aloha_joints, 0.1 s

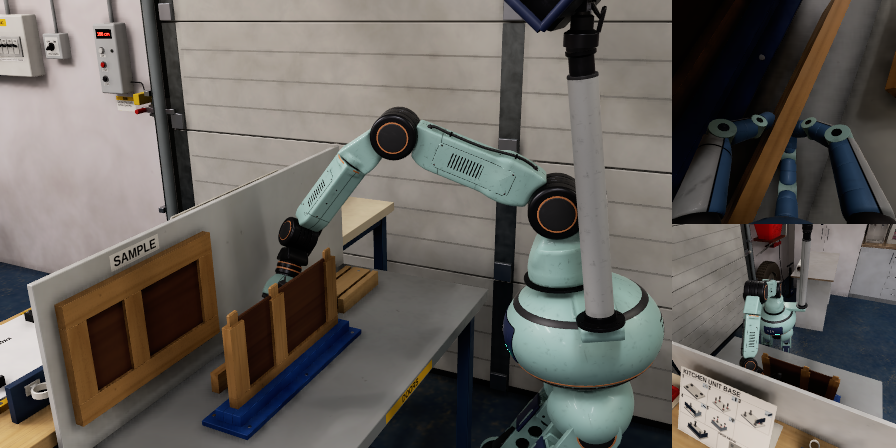R joints 4 52 82 57 42 -30, 604 98 31, 19 54 -82, 95 -33 1, 12, tips 0 -19 146, 6 10 142, -5 10 142. Torso joints 273. Base. Camera 135 1544 839, 19 -92 -33, -98 -19 -4
[0.065, 0.915, 1.437, 0.993, 0.734, -0.526, 0.09, 0.000, -0.019, 0.146, 0.006, 0.010, 0.142, -0.005, 0.010, 0.142, 0.273, 0.000, 0.000, 0.000]

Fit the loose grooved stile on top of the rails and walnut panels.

[0.065, 0.903, 1.443, 0.988, 0.738, -0.518, 0.19, 0.000, 0.015, 0.123, -0.021, -0.012, 0.114, 0.022, -0.013, 0.113, 0.273, 0.000, 0.000, 0.000]
